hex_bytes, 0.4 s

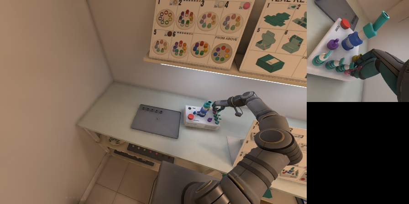R 439 628 481, 12 99 13, -83 3 56, 9, tips 12 26 105, 20 47 106, 5 47 106. Base. Head 17 49. Camera 735, 0 75 66, 100 0 0

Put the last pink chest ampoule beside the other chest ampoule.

7E37FA743800800800C918057B280380284F8028018507FF800800800800800
